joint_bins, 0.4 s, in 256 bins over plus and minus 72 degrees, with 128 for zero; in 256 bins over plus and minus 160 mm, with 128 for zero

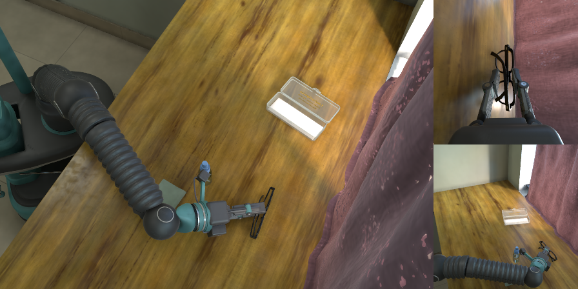R joints 73 43 54 72 68 -166, 484 -685 36, 94 -6 -32, 30 -26 92, 25. Torso joints 133. Camera 251 -1048 1098, 17 46 -87, 95 -32 1

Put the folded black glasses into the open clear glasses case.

128 128 128 128 128 128 18 128
